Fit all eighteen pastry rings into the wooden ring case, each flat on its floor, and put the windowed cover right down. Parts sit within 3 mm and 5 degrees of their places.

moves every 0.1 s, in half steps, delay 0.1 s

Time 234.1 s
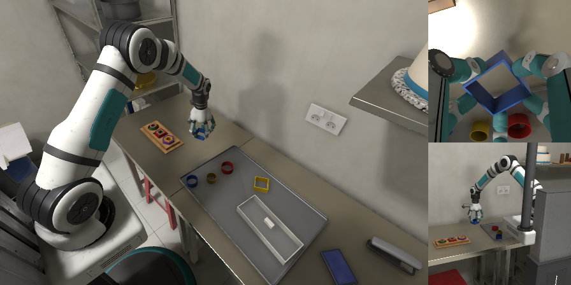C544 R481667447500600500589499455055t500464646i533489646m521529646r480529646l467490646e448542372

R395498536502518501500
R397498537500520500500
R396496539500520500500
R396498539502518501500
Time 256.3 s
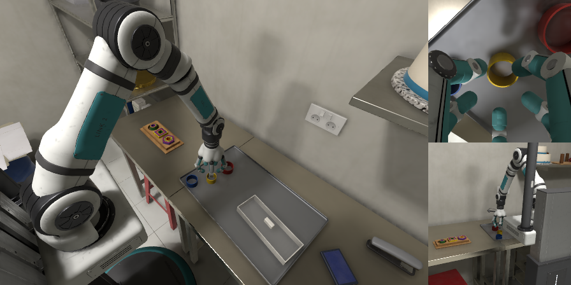C544 R500680394499600500563500423052t500466647i533489647m520527646r480527646l467489647e462532352

R502522494
hold
R500498497
hold
hold
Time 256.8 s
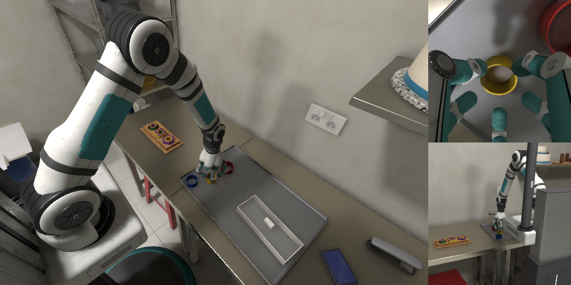C544 R500683393500600500563500423052t500466647i533489647m520527646r480527646l467489647e464534353

hold
R500510497
R500522497
R500528497
R501524498
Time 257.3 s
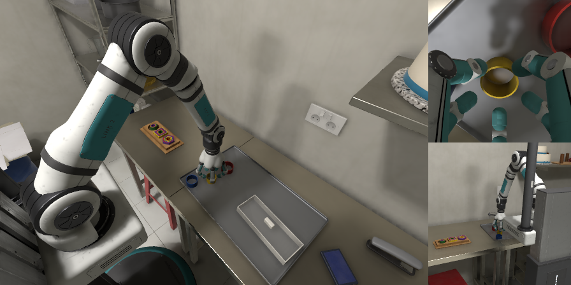C544 R500686393500600500563500423052t500466647i533489647m520527646r480527646l467489647e465536355

R500514497
hold
hold
hold
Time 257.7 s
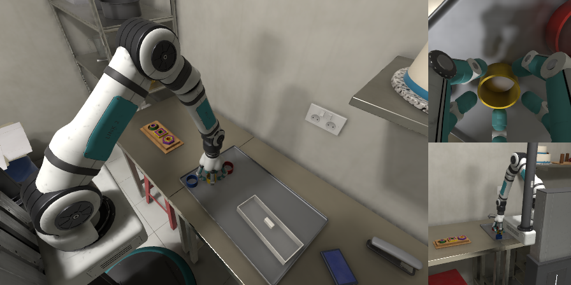C544 R500689393500600500563500423052t500466647i533489647m520527646r480527646l467489647e466538356

Rt500502500i498501500m499499500r501499500l502501500
Rt500505500i495502500m497496500r503496500l505502500
Rt500505500
Rt500504500i496501500m497496500r503496500l505502500
Rt500504498i495501498m497496498r503496498l505502498
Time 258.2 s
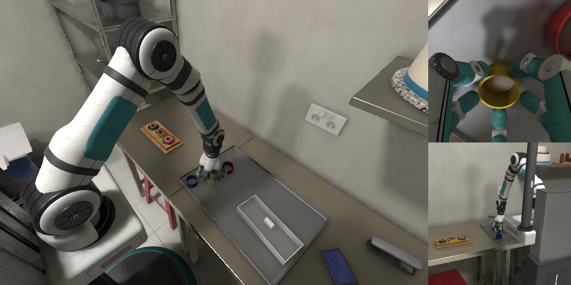C544 R500689393500600500563500423044t500470647i529491647m518524647r482524647l471491647e466538356

Rt500506498i492502497m496494497r505494497l508502497
R500496497
R500482497t500505498i494502497
R498462499
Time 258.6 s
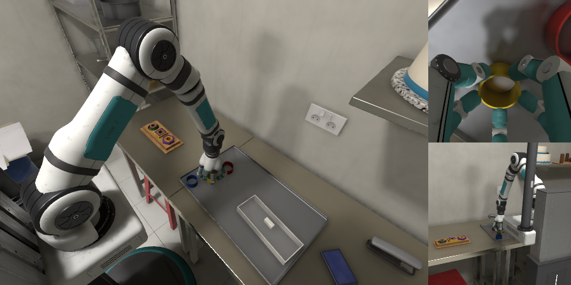C544 R500688393500600500563500423042t500471647i527491646m517523646r483524646l472491646e466537355

R494436505500494500500
R485418514500486500500i494502498
R467420530500478500500
R450434547500472500500
